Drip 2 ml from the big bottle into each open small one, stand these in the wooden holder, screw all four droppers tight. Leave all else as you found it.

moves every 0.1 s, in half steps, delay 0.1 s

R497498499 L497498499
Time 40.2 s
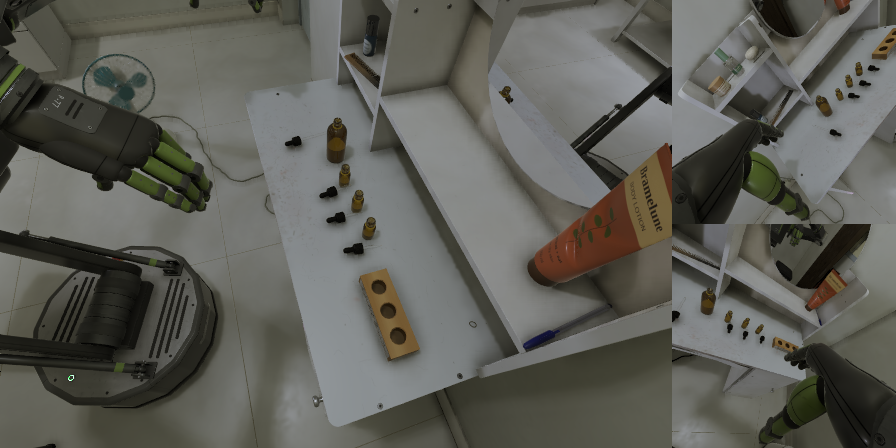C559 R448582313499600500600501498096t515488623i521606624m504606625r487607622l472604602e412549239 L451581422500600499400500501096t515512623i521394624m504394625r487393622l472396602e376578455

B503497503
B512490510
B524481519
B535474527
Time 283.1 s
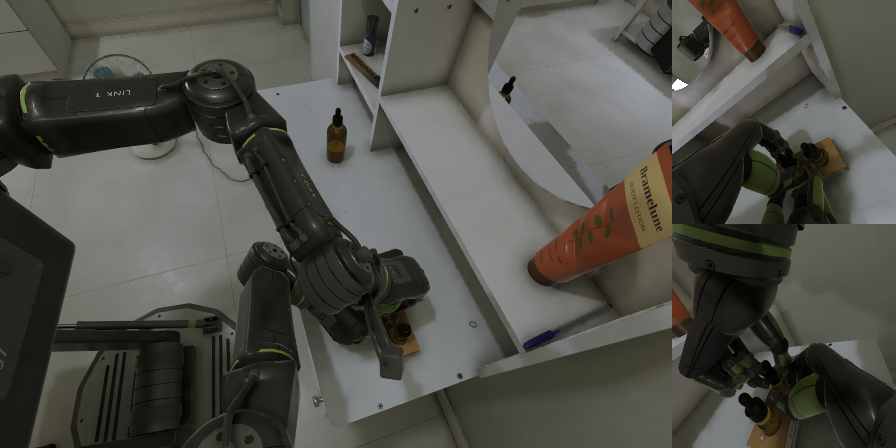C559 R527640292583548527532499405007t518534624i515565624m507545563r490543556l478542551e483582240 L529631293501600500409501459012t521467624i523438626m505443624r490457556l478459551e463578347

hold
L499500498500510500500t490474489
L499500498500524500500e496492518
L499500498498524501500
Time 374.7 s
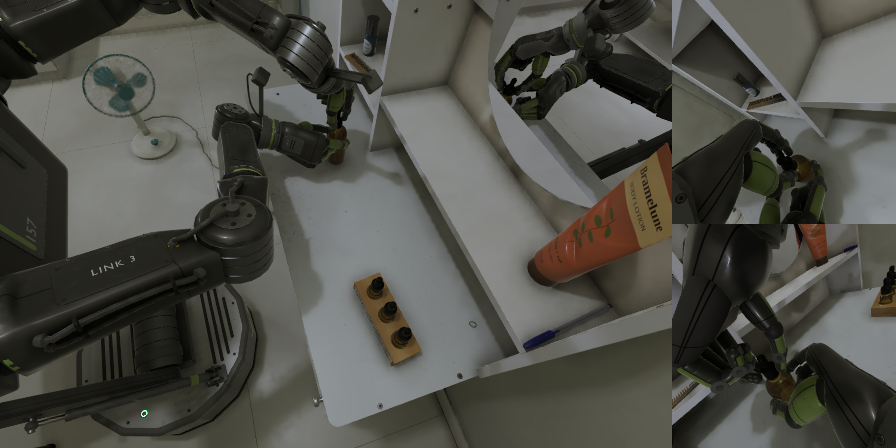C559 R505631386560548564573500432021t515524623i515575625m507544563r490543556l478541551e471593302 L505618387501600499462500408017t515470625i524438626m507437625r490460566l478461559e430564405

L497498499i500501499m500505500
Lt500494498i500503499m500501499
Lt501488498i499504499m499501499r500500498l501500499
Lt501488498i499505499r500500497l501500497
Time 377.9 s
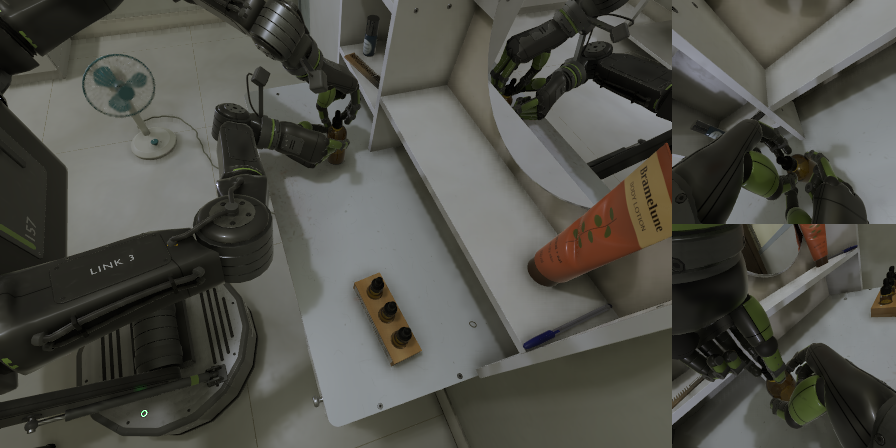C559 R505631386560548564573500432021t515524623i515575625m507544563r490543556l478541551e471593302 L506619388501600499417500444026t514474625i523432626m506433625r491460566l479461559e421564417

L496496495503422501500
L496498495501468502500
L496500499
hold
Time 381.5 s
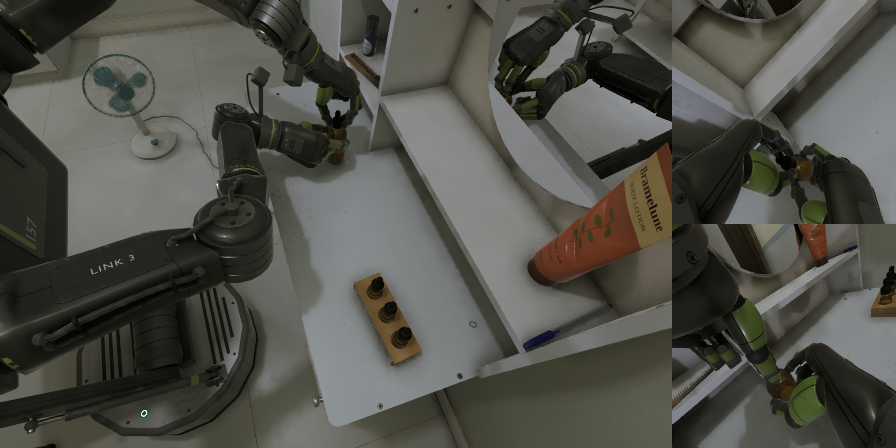C559 R505632386560548564573500432021t516524623i515575625m507544563r490543556l478541551e471593301 L506619387500600501400500503014t516468624i524438625m506439625r490459558l479459552e414567424

L499498498499578498500
L499498498500574500500t500491498i499506499m500503499r500499499
L501498496500546500500t500497500i500502500m500501500r500500501
L499498496500516500500t500501500i500499500m500499500
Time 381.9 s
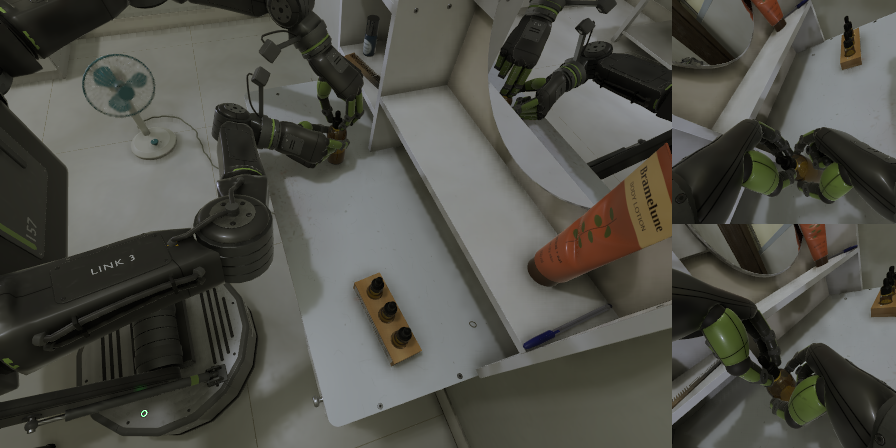C559 R505632386560548564573500432021t516524623i515575625m507544563r490543556l478541551e471593301 L506619388501600501414500551014t515468624i524438626m506439625r490458557l479458551e414573424

Lt500502500i500496500m500496500
Lt500504500i500494500m500494500
L499498498t500504499r500501503l500502503
Lr500502503l501503503
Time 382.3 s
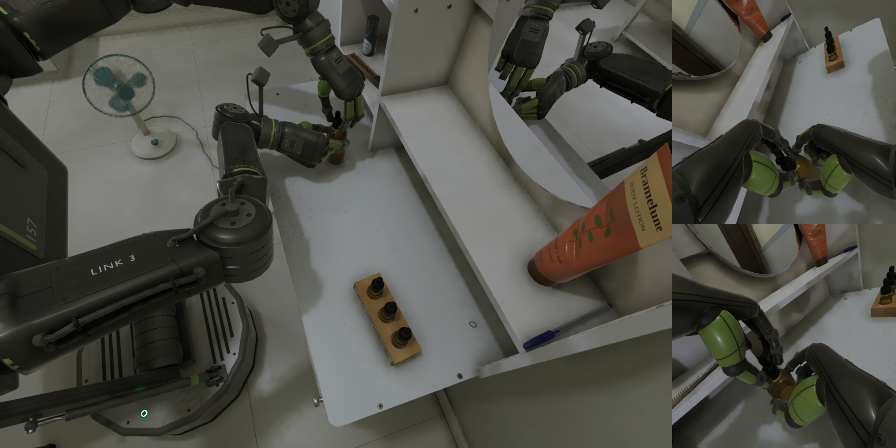C559 R505632386560548564573500432021t516524623i515575625m507544563r490543556l478541551e471593302 L506619387501600501418500557023t515473625i524434626m506434625r490459558l479459552e415574423

Lr500501506l500501505
L499496498500494500500l500500503
L499498498500468500500l500501503
L497498499502438499500r500500502l500500502
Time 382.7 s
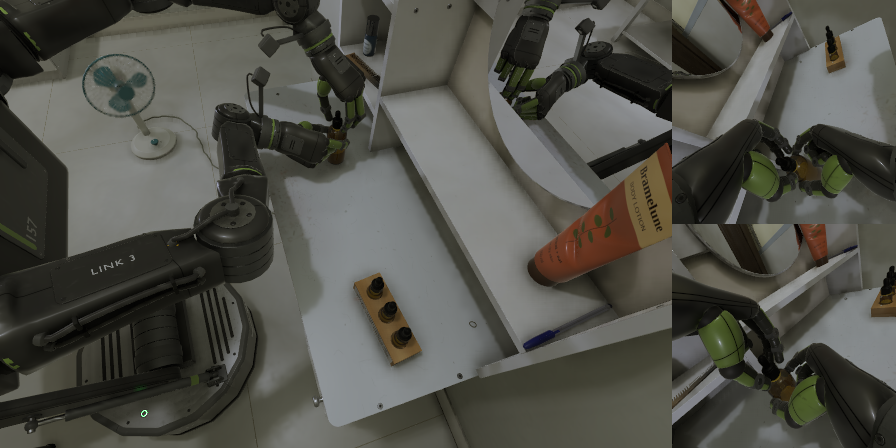C559 R505632386560548564573500432021t516524623i515575625m507544563r490543556l478541551e471593302 L506619387501600501417500555026t515474624i524432626m506433625r490460564l478461556e415574423

L497496499501424497500
L497496497499418498500l500500502
L499498496498414501500
L499498498500408500500
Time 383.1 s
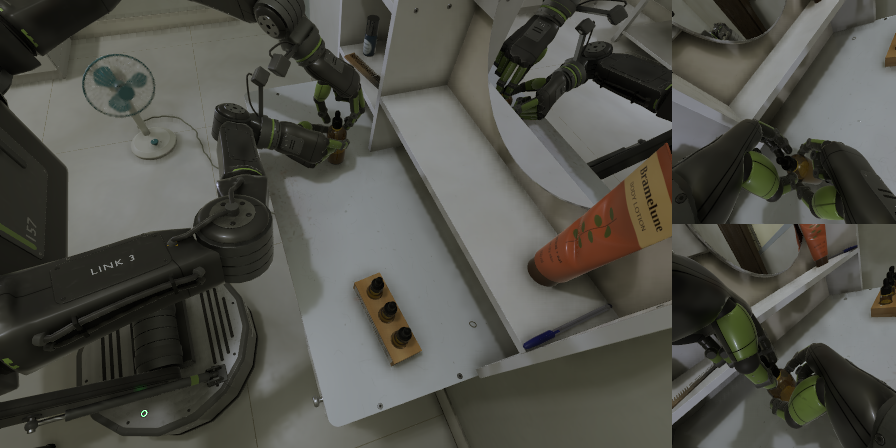C559 R505632386560548564573500432021t516524623i515575625m507544563r490543556l478541551e471593302 L506619387500600501400500498027t515474624i524432626m506433625r490460565l478461559e415566423

L499498498500396500500
L499496496499386498500
L499498496500382500500
L497498497503398501500t500497500i499507499m500505500e560500423
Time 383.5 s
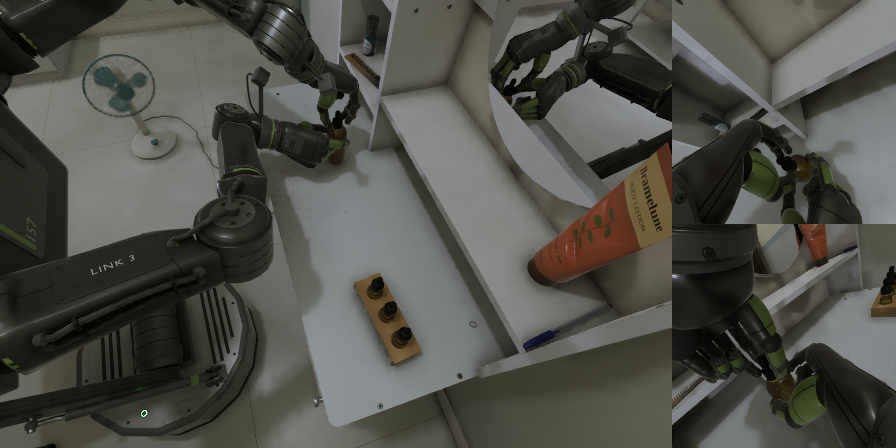C559 R505632386560548564573500432021t516524623i515575625m507544563r490543556l478541551e471593302 L506619388501600500424501435027t515474624i524432626m506433625r490460566l478461560e423564415

L496498495503446501500
L497498497501484502500t500497501i500506500m500505500
Lt500497500i500504500m500505500
L497498497500500500500t500499500i500499500m500505500
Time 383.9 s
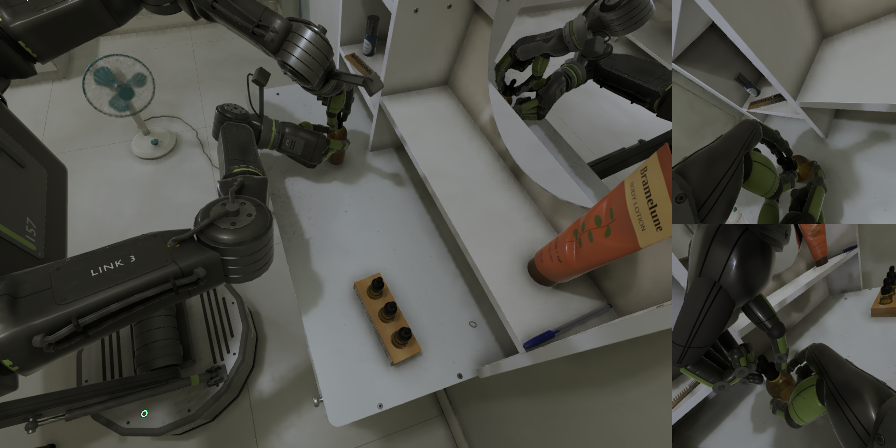C559 R505632386560548564573500432021t516524623i515575625m507544563r490543556l478541551e471593302 L506619387501600500461501408019t515472624i524438625m506438625r490460566l478461560e430564405

Lt500501500m500505500
Lt500497499i500503499m500501499
Lt500492498i499506499m500502498r500499499l501499498
L499498498500518500500t500494499i499505499r500500497
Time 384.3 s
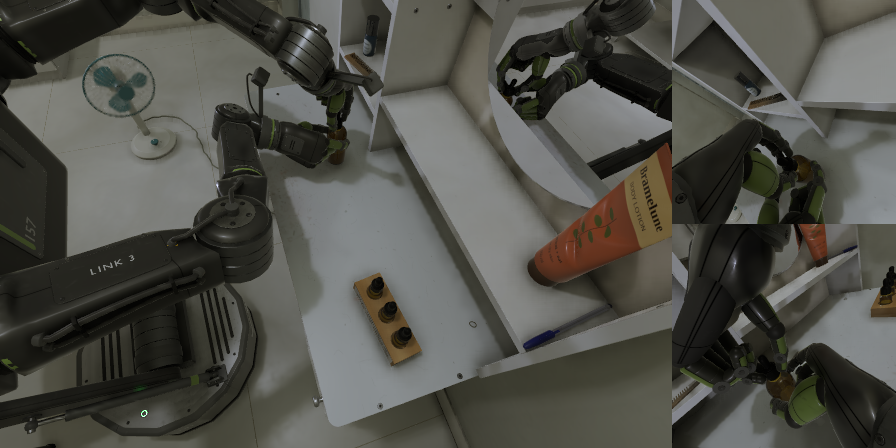C559 R505631386560548564573500432021t515524623i515575625m507544563r490543556l478541551e471593302 L505619387501600500461501408016t515471624i524439625m506440626r490460565l478461560e430564405

L499500498501564502500t500494499m500503499l501500497
L500500500501602502500t500493499i499505499m500504499r500500497l500500498e442500572
L498500501500616500500t500492498r500500497l500500498
L497500499498612501500t501491497i499506498m499504498r500500497l500500498e439514563
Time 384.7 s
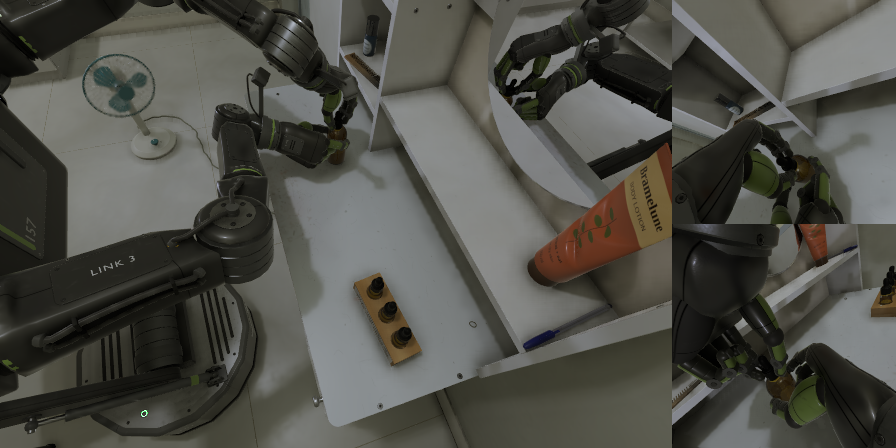C559 R505632386560548564573500432021t515524623i515575625m507544563r490543556l478541551e471593302 L506619387500600501420501441015t515471624i523440626m507441625r491460562l479461556e420565417

L499500496498600501500t501489497m499505498r500500497l501499498e455512543
L501500496500588500500i499507498r500500497l501499498
L501498496500584500500r499499498l500499498
L499500498500580500500t500489497r499499498l500500498
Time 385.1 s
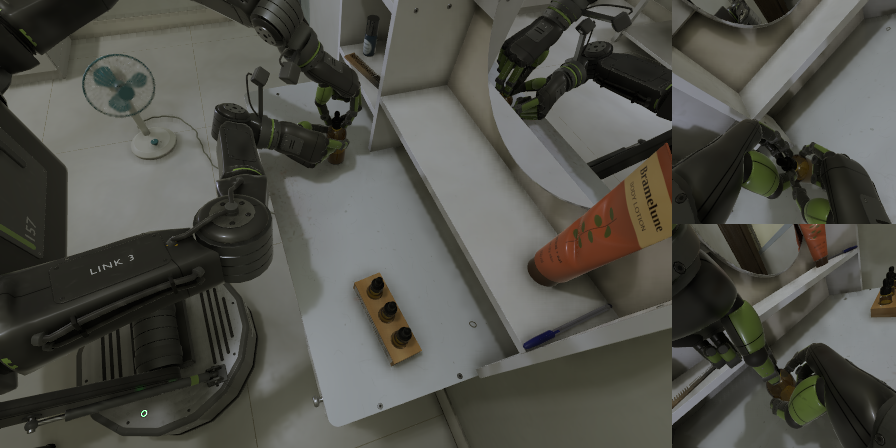C559 R505631386560548564573500432021t515524623i515575625m507544563r490543556l478541551e471593301 L506619387500600502401500510014t516470624i523440626m506441625r491460558l479460554e414568424

L497500499500578500500
L499498498499562498500t500495499i500503499m500502499
L499498496499530498500t501500500i499500500m500499500r500500501l500500501
L497498497500508500500t500502500i500498500m500498500
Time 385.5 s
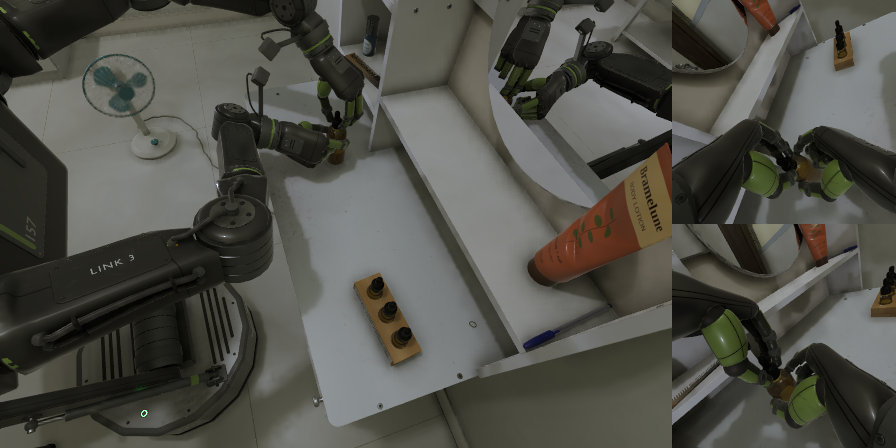C559 R505632386560548564573500432021t515524623i515575625m507544563r490543556l478541551e471593302 L506619387501600501416501554015t515470624i524440626m506441625r490459557l479460552e415574424

Lt500504500i500496500m500496500
Lt500504500i500496500m500496500
Lt500502500
Lt500499500i500496500m500496500r500500502l501500501
